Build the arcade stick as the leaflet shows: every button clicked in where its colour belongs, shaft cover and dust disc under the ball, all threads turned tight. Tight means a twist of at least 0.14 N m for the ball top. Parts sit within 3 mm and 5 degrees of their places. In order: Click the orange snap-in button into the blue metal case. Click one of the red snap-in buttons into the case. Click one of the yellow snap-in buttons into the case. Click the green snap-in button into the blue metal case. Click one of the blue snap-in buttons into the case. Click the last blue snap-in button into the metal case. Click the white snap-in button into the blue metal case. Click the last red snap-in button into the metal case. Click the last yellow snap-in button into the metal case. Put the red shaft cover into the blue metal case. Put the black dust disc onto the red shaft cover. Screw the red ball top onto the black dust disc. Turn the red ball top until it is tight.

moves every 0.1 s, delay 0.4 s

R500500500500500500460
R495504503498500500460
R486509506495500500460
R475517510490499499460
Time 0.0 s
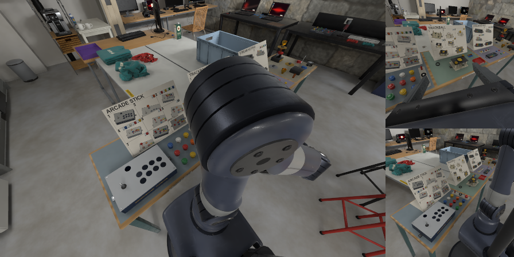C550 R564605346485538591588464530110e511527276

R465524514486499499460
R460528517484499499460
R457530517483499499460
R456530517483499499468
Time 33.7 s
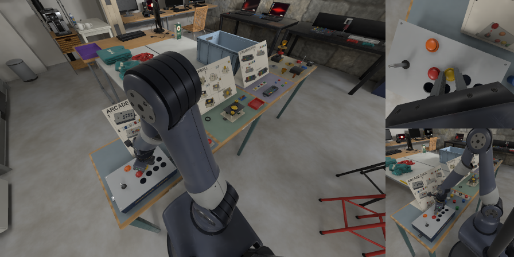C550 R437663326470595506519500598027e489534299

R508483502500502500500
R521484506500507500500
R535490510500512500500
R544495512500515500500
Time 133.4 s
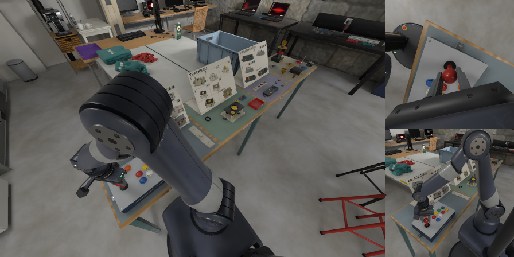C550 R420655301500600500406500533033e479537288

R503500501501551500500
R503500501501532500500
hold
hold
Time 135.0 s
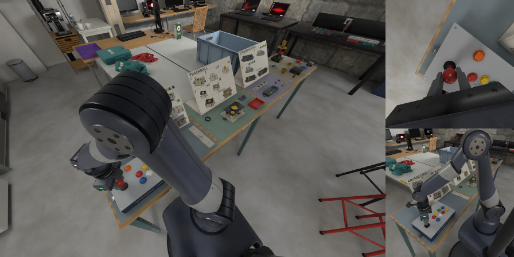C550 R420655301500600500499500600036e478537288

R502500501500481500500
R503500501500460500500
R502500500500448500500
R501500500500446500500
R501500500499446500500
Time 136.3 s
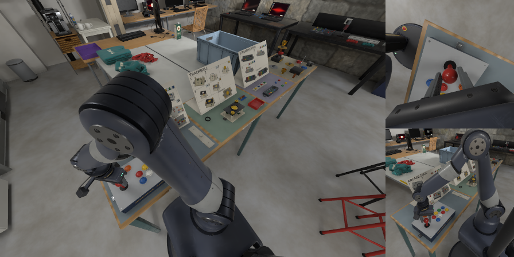C550 R420655301500600500400500505040e478537288

R501499500499445500500
R501500500499446500500
R501500501500447500500
R502499500500445500500
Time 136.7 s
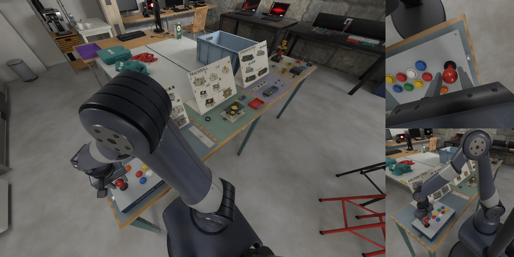C550 R420655301500600500427500431040e478537288

R502499500499446500500
R501499500499446500500
R500500501500446500500
R501500500500446500500
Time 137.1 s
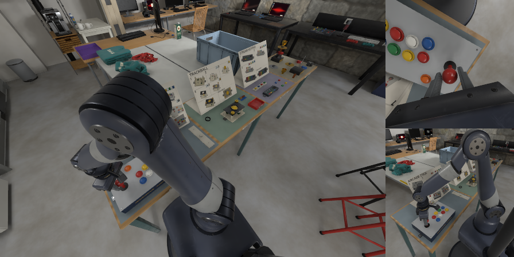C550 R420655302500600500500500400040e478537288

R501499500500446500500
R501499500499446500500
R501499500499445500500
R501500501500446500500
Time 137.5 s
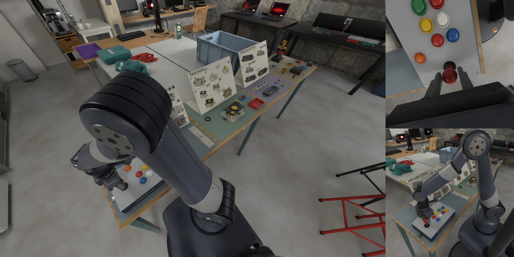C550 R420655302500600500573500431040e478537288

R501500500500445500500
R501499500499446500500
R501499500499448500500
R501499501500465500500
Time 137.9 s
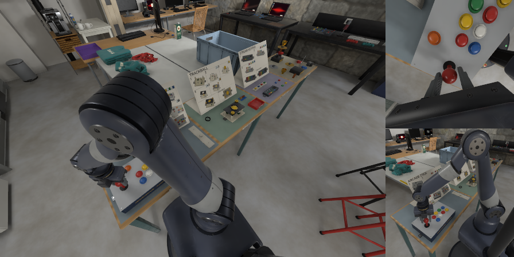C550 R420655301500600500600500505040e478537288

R501500500500486500500
hold
R501499500500500501493
hold
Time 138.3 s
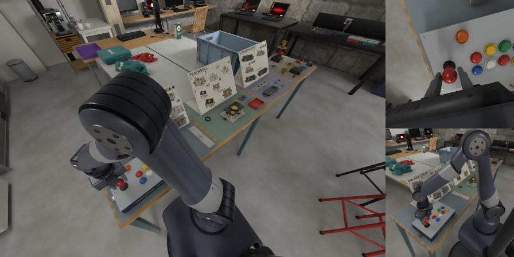C550 R420655301500600500565500576040e478537288

R502499501500500500493
hold
R501500500500502500500
R501500500500519500493
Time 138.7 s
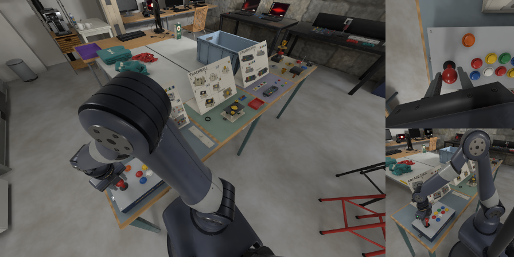C550 R420655301500600500555500584036e478537288

R501500500500540500504
R501500500500552500500
R501500501501554500500
R502500501501555500500
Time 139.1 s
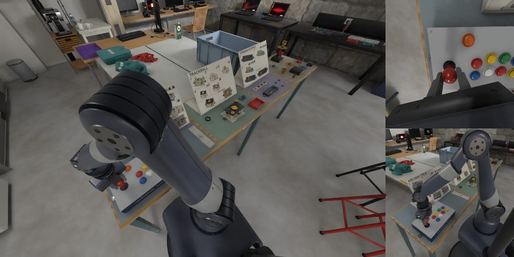C550 R420655301500600500556500583033e478537288

R502500501501554500500
R502500501501555500500
R502500501501554500500
R502500500500553500500
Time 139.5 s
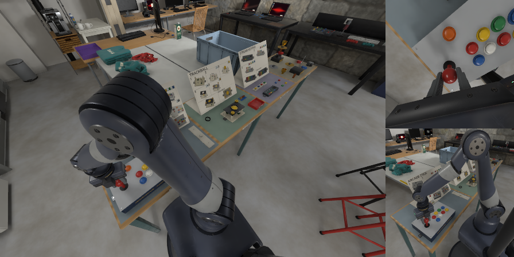C550 R420655301500600500596500529033e478537288

R502500500501554500500
R502500501501554500500
R502500500501554500500
R502500500501555500500
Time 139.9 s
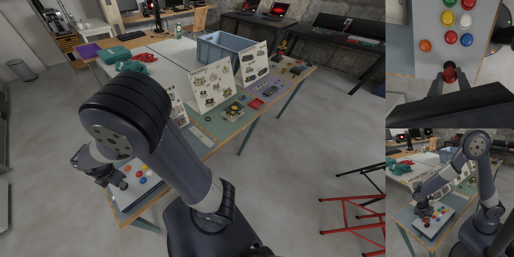C550 R420655301500600500581500442033e478537288

R502500500501553500500
R502500500501554500500
R502500500501555500500
R502500500501554499500
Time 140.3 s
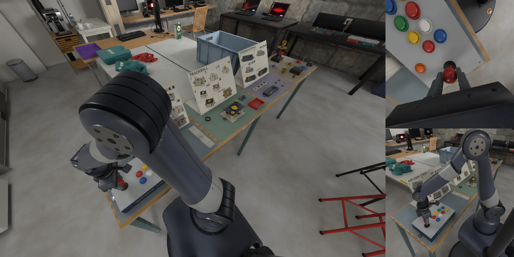C550 R420655301500600500513500401033e478537288

R502500500501554499500
R502500500501554499500
R502500500501554500500
R502500500501554500500
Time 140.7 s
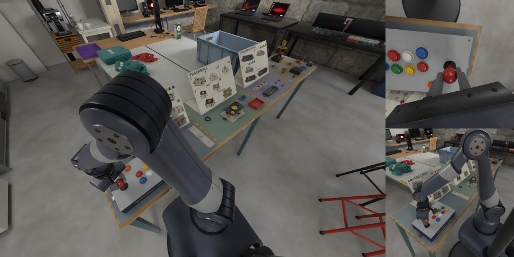C550 R420655301499600500446499416033e478537288

R502500500500554499500
R502500500500554500500
R502500500500555500500
R502500500500553500500
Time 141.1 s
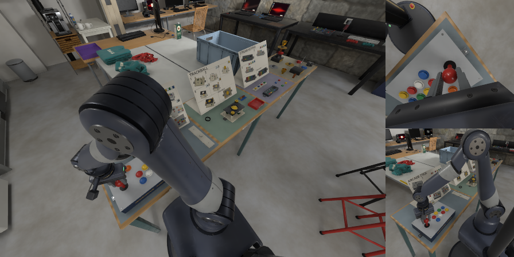C550 R420655301499600500400499492033e478537288

R502500500501555500500
R502500500501555500500
R502500500501553500500
R501500500501536500500
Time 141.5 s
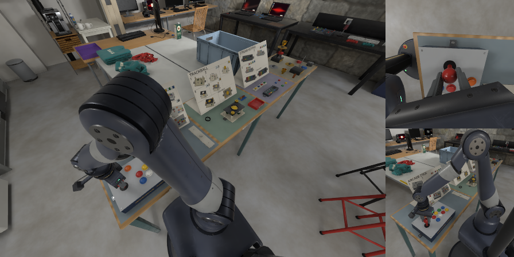C550 R420655301500600500419500558033e478537288

hold
hold
hold
R502500500500500500510
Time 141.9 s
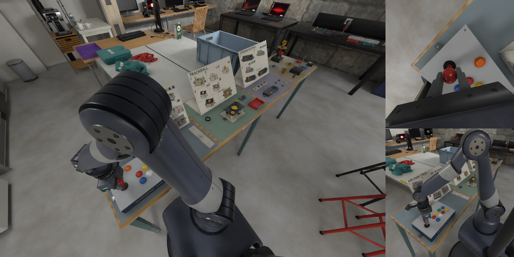C550 R420655301500600500485500599033e478537288

R502500500500500500507
hold
hold
R500499501500492500500
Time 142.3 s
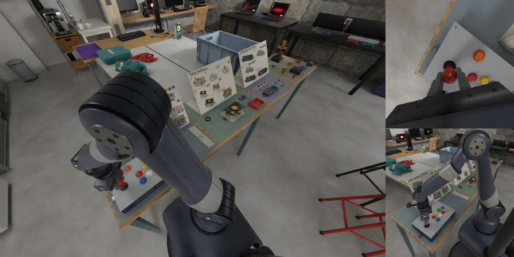C550 R420655301500600500498500600033e478537288

R500499501500471500500
R501499500500454500500
R501499500500447500500
R501500500499446500500
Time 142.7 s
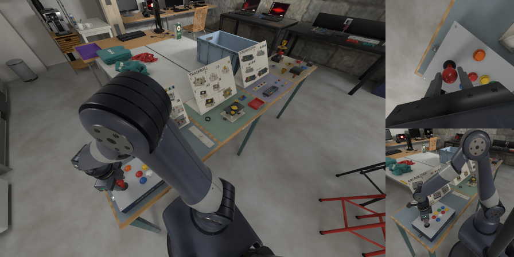C550 R421655301500600500497500600040e478537288

R501500500499445500500
R501499501499446500500
R501499501500445500500
R501499500500446500500
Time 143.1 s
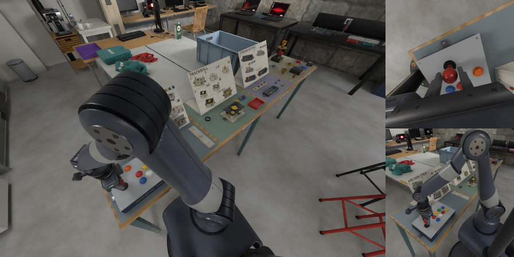C550 R420655301500600500435500576040e478537288

R501500500499446500500
R501500500499447500500
R501499500499445500500
R501499500499445500500
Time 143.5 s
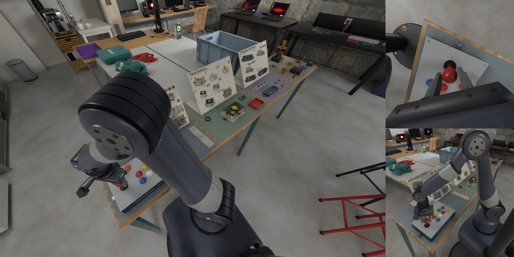C550 R420655301500600500400500495040e478537288

R501499501499447500500
R501500500500446500500
R501500500500446500500
R502499500499445500500
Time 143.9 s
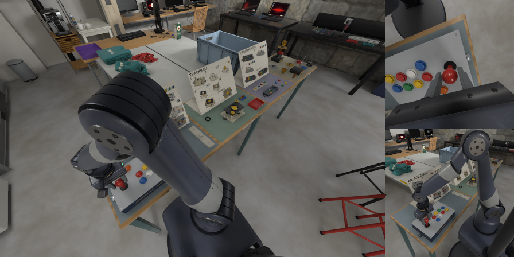C550 R420655301500600500435500424040e478537288

R502499501499446500500
R501500500500447500500
R501500500500446500500
R501499500499445500500
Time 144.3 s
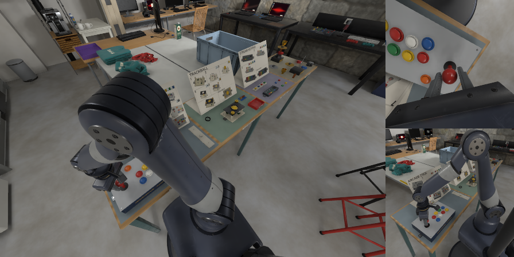C550 R420655301500600500500500400040e478537288

R501499501499446500500
R501499500500445500500
R501500500500445500500
R501500500499447500500
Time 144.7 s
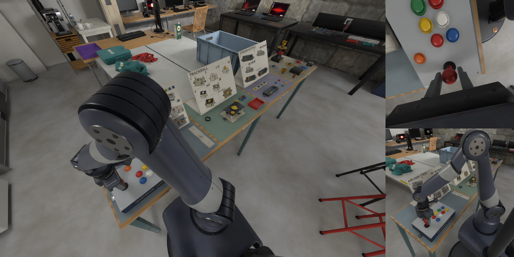C550 R420655301500600500572500431040e478537288

R501499501499447500500
R501499500499445500500
R501499500499445500500
R501500500500455500500
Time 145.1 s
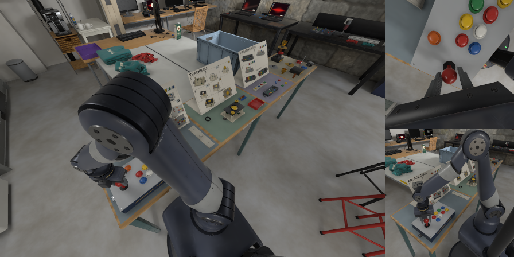C550 R420655301500600500599500515040e478537288

R501500500500475501500
R501499500
hold
R501499501500501500493
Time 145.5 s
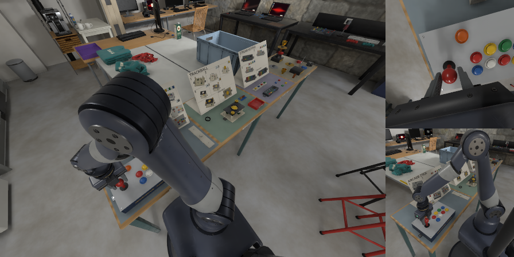C550 R420655301501600500561500579040e478537288

hold
R501500500500500500493
hold
R501500500500508500493
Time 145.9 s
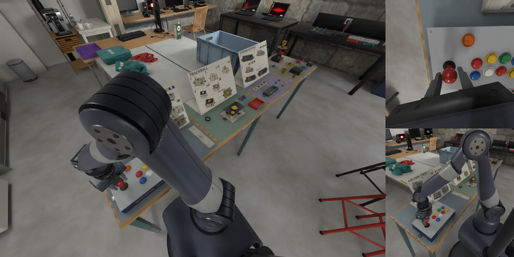C550 R420655302500600500555500583036e478537288

R501500500500529500500
R501500500500547500500
R501500501501554500500
R502500501501555500500
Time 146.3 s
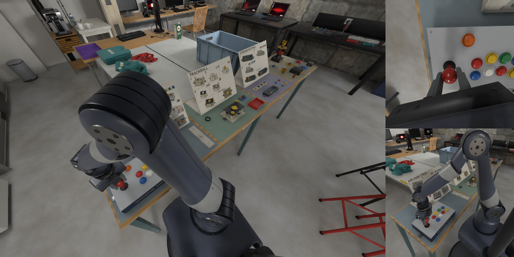C550 R420655301500600500557500582033e478537288

R502500501501554500500
R502500501500554500500
R502500501500553500500
R502500501501555500500
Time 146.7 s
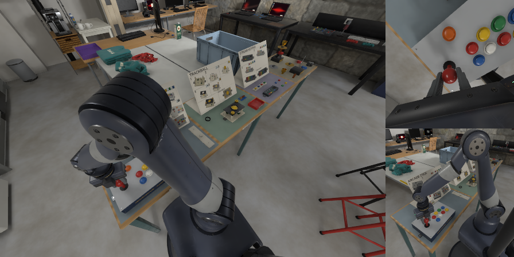C550 R420655301500600500596500529033e478537288

R502500501501555500500
R502500500501554500500
R502500500501555500500
R502500500501553500500
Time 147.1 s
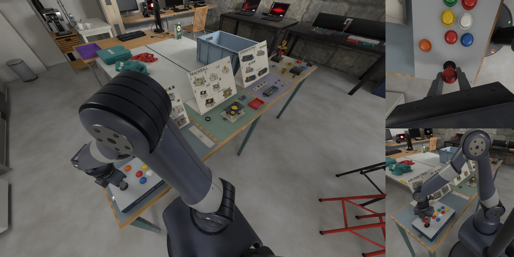C550 R420655302500600499587500450033e478537288

R502500501501554500500
R502500501501554499500
R502500500501554499500
R502500500501555499500
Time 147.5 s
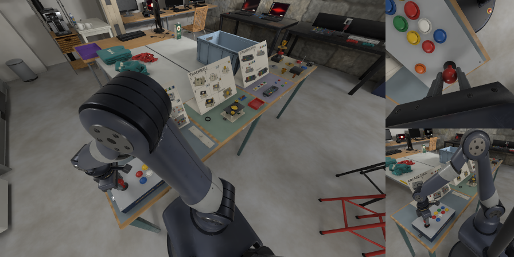C550 R420655301500600499513499401033e478537288

R502500500502554499500
R502500500502554499500
R502500500501554499500
R502500500500554500500
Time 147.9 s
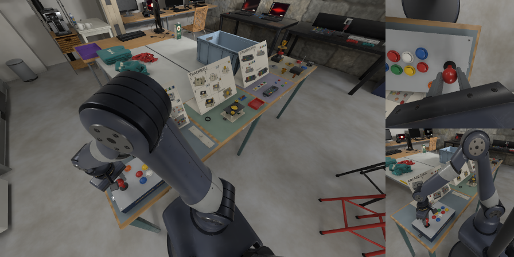C550 R420655301500600499445499416033e478537288

R502500500501554500500
R502500500501555499500
R502500500500555500500
R502500500500554500500
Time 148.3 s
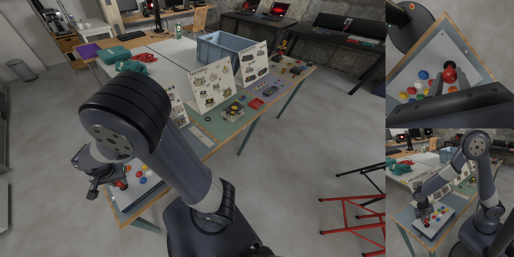C550 R420655301500600500402500481033e478537288

R502500500500554500500
R502500500501554500500
R501500500501555500500
R501500500501546500500
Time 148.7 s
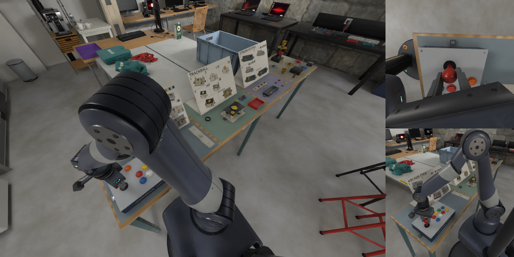C550 R420655301500600500426500567033e478537288

R501500500501525500500
R501500500501507500500
hold
hold
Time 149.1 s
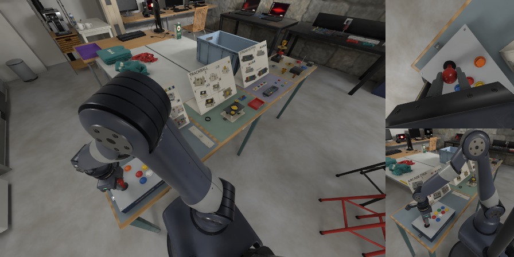C550 R420655301500600500493500600033e478537288

R501500500501500500510
R501500500500500500507
hold
hold
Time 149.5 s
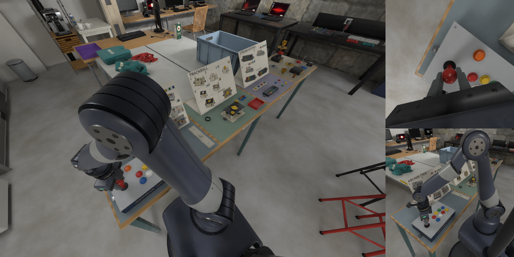C550 R420655301500600500500500600033e478537288

R501499501501492500500
R501499501500471500500
R501500500499453500500
R501500500499446500500
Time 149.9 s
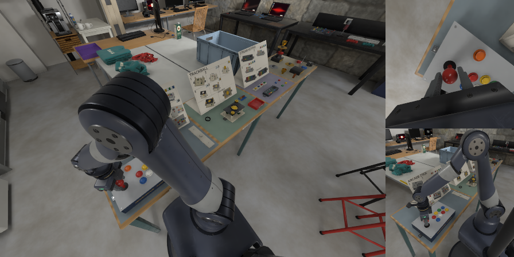C550 R420656301500600499500501600040e478537288

R501499500500447500500
R501499500500446500500
R502500500499446500500
R502500501499446500500
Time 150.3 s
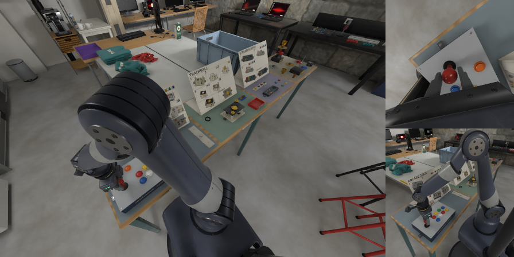C550 R420656301500600500452500588040e478537288

R501499501499446500500
R501499500499445500500
R501499500499446500500
R501500500499446500500
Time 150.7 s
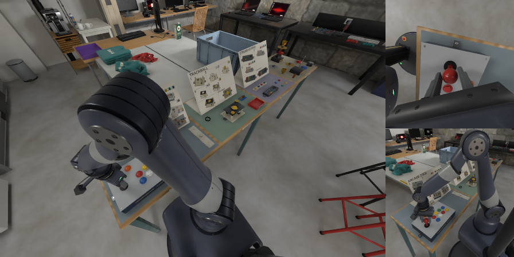C550 R420656301500600500401500517040e478537288

R501500500499446500500
R501499500500445500500
R501499501500446500500
R501500500499446500500
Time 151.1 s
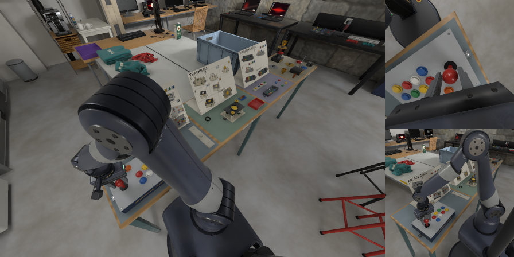C550 R420655301500600500414500449040e478537288

R501500500499446500500
R501499500499445500500
R501499500500445500500
R501499501500446500500
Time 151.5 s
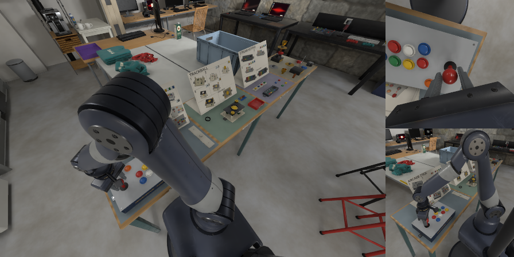C550 R420656301500600500489500401040e478537288

R501499500499446500500
R501500500499446500500
R501500500499446500500
R501499500500446500500
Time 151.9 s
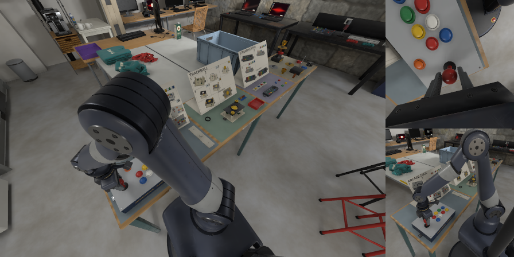C550 R420656301500600500557500418040e478537288

R501499501500445500500
R501500501499446500500
R501500501499447500500
R501499500499446500500
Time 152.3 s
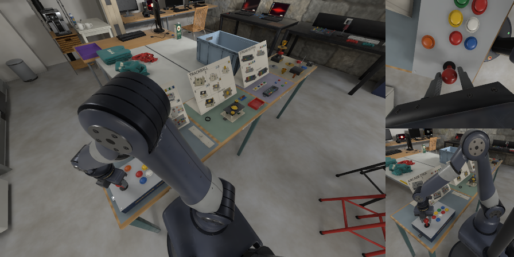C550 R420656301500600500600500495040e478537288

R501499499499455500500
R501499500500475501500
R501499500500493501500
R501499500500499500500
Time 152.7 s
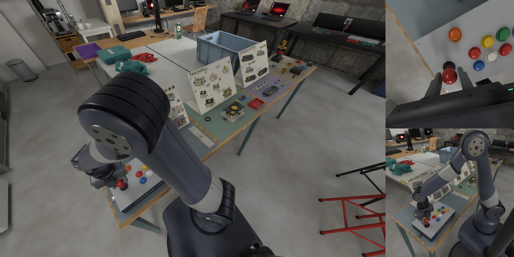C550 R420656302501600500573500569040e478537288

R501500501500500500493
hold
hold
R502499500500500500493
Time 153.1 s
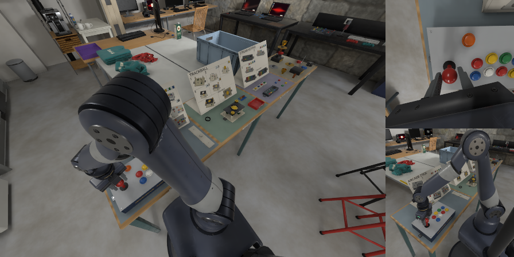C550 R420655301500600500555500583040e478537288

hold
hold
R502499500500509500500
R502499500500530500500
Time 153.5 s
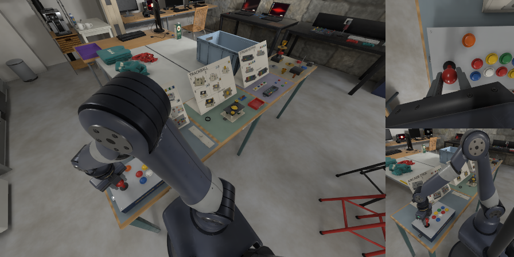C550 R420656302500600500555500583033e478537288

R502499500500547500500
R502499500501554500500
R502499500501554500500
R502499500501555500500
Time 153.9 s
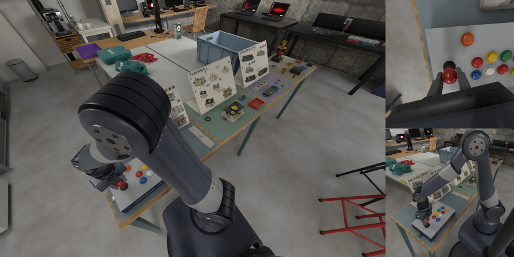C550 R420656301500600500563500577033e478537288

R502500500500556500500
R502500500500555500500
R502500500501555499500
R502500500501555500500
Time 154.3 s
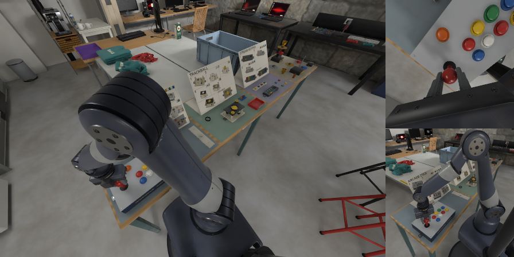C550 R420656301500600500600500510033e478537288

R502500500500555500500
R502500500500554500500
R502500500501554500500
R502500500501555500500
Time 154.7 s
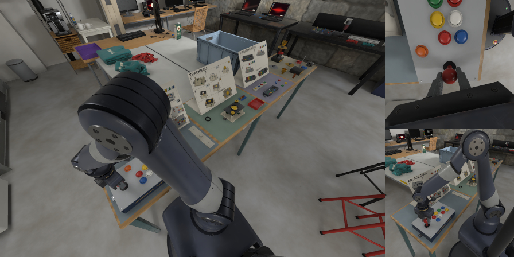C550 R420656301500600500575500434033e478537288

R502500500501554500500
R502500500501554500500
R502500500501555500500
R502500500501555500500
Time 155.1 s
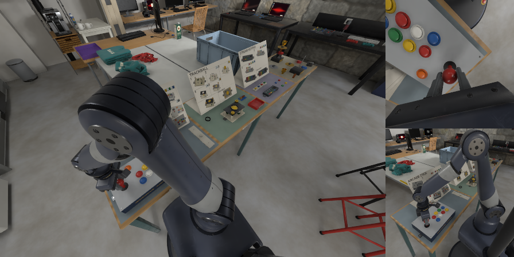C550 R420656301500600500503500400033e478537288

R502500500501555499500
R502500500501555499500
R502500500501555499500
R502500500501554500500
